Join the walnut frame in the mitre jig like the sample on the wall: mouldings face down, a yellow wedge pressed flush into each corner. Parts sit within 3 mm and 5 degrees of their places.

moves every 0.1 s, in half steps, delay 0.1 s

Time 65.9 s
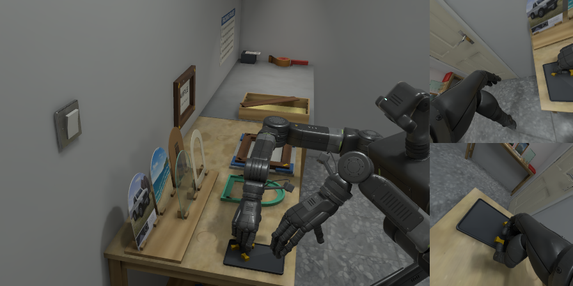C525 R533695488500600500473500404012t517528607i517566608m507544574r490540566l479539559e560645587 L553650437500600500596500527096t515512623i521394624m504394625r487393622l472396602e630633395

R500498504
hold
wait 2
R502504502t500505500i501494500
R502508502e500500498
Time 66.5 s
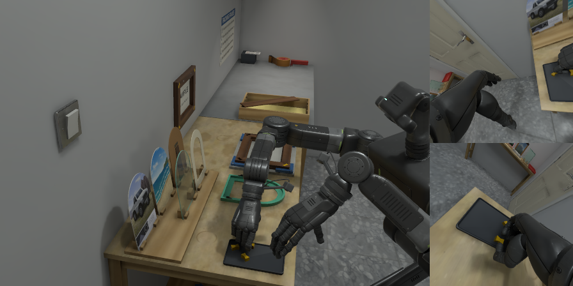C525 R532695489500600500473500404012t517528607i517566608m507544574r490540566l479539559e560645587 L553650437500600500596500527096t515512623i521394624m504394625r487393622l472396602e630633395

R502508502i501494500
Ri500494500
Ri500494500
Rt500502500i501494500
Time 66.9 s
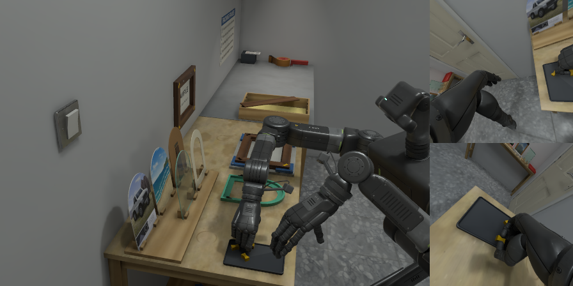C525 R532696489500600500473500404003t517533607i518559608m507544574r490540566l479539559e560645587 L553650438500600500596500527096t515512623i521394624m504394625r487393622l472396602e630633395

Rt500503500i501494499
Rt500502499i500499499
Ri500497498r500501499
R502494502t501504497i501495496m500500498r500501498l500500498
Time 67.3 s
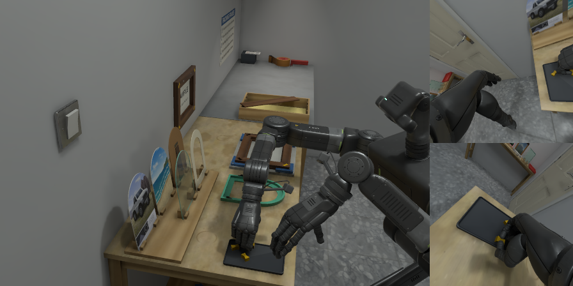C525 R532696489500600500473500404000t517534607i519554609m507544574r490540566l479539559e560645587 L553650438500600500596500527096t515512623i521394624m504394625r487393622l472396602e630633395

R502474502t501506497i501493496m500500497r500500497
R502448504t501505497i501494497m500500497r500500497l501500497
R503416514t501503498i501496498m500500497r500500497
R504400530500502500500t500502498i500497498m500500497r500500497l500500497e509456521
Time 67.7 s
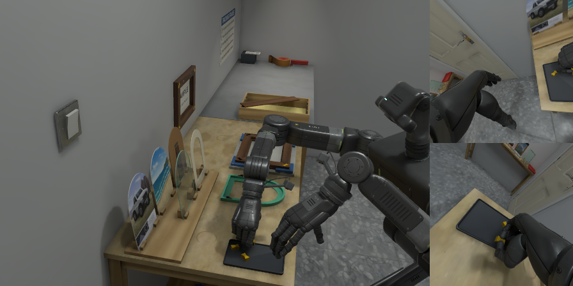C525 R532692489500600500473500404000t518534607i519554608m507544571r490540563l479539557e560643587 L553650437500600500596500527096t515512623i521394624m504394625r487393622l472396602e630633395

R508406566498508500500i501497498m500500497r500500497e520458555
R515432599498512498500m500500497r500501498l500501498e532472590
R517460625500514498500
R519484633500514498500t500503498i501496498r499501499l500501499
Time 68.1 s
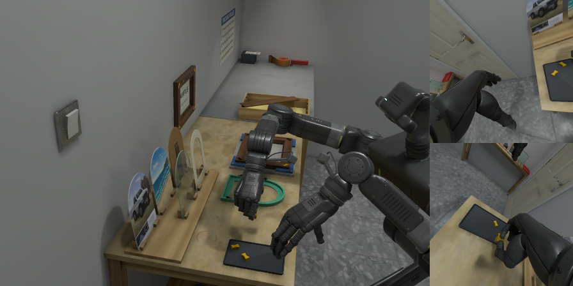C525 R534674501500600499469499405000t518534607i519554608m507544568r490540560l479539554e564635598 L553650437500600500596500527096t515512623i521394624m504394625r487393622l472396602e630633395

R517496637500514498500i501495497m500501498r499501498l500501499
R517498635500514498500t500504498m500501498l500501498e570516610
R517500635500514498500t500505497i501494496m500501497r500501498
R519500635500516498500r500501498l500501498
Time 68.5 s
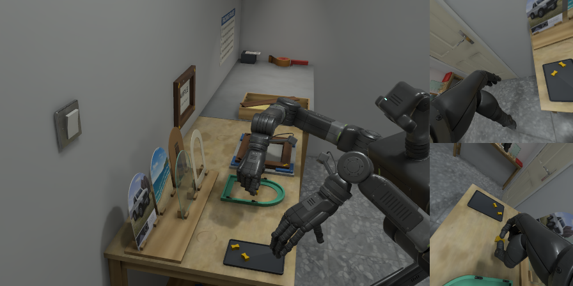C525 R537672528500600499459499409000t518534607i519554608m507545565r490541558l478541553e576638622 L553650438500600500596500527096t515512623i521394624m504394625r487393622l472396602e630634395

R519498635500516498500
R519498635500516500500r500501499
R519498635500514500500r500501499
R523500633502514498500
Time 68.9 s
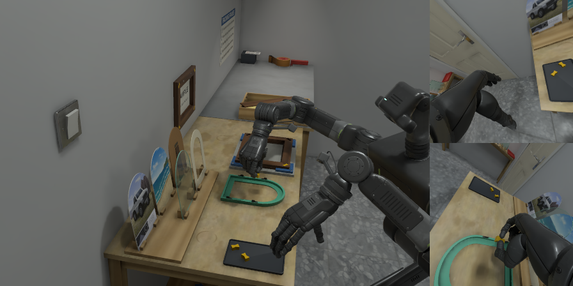C525 R540672555501600498449498414001t518534606i520554608m507545563r490542556l478542551e594643640 L553650438500600500596500527096t515512623i521394624m504394625r487393622l472396602e630634395

R529498630502514498500
R537498628500516498500
R547496627500516498500
R554498623500514498500e602532525
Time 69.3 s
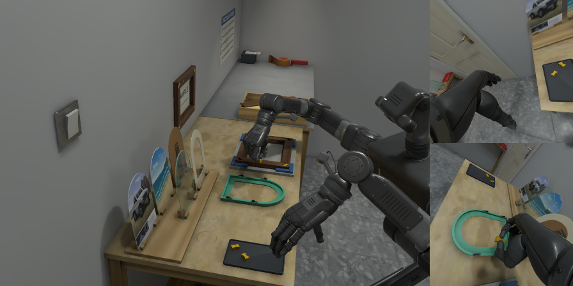C525 R546673582501600497440498420001t518534606i520554608m507545563r490543556l478542551e615649650 L553650438500600500596500527096t515512623i521394624m504394625r487393622l472396602e630634395

R560498620502514498500e601538517
R562498618500514498500e595540508
R564496618500516498500e592536502
R566496618500516498500e580532495
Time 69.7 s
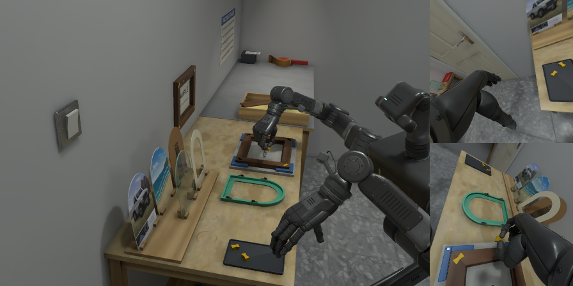C525 R557673607502600497432499426001t518534606i520554608m507545563r490543556l478542551e636656654 L553650438500600500596500527096t515512623i521394624m504394625r487393622l472396602e630634395

R566496618502514498500e572530493
R564498618502514498500
R564496618502514498500
R566500618500514498500
